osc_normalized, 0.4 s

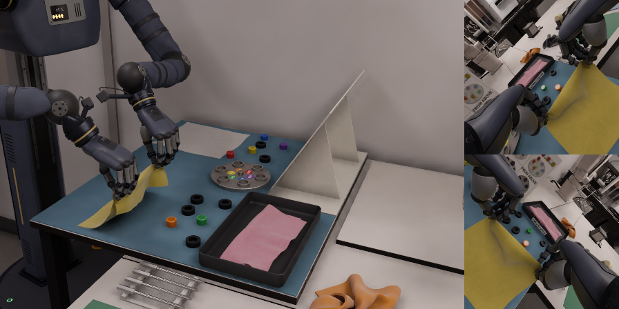R 510 -221 113, 0 0 -100, 87 49 0, 1, tips 17 40 123, 21 65 125, 4 47 126, -12 51 122, -28 53 109. L 477 -61 111, 0 -2 -100, -99 15 -1, 0, tips 16 -41 122, 20 -56 124, 4 -55 124, -13 -53 122, -28 -54 109. Base. Camera 1283 -940 670, -50 76 -41, 83 56 2

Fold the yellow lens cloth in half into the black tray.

[0.072, 0.047, 0.291, 0.079, 0.041, -0.104, 1.00, 0.000, 0.000, 0.000, 0.000, 0.000, 0.000, 0.000, 0.000, 0.000, 0.000, 0.000, 0.000, 0.000, 0.000, 0.000, 0.090, 0.056, 0.297, -0.054, 0.012, 0.112, 0.99, 0.000, 0.000, 0.000, 0.000, 0.000, 0.000, 0.000, 0.000, 0.000, 0.000, 0.000, 0.000, 0.000, 0.000, 0.000, 0.000, 0.000, 0.000]
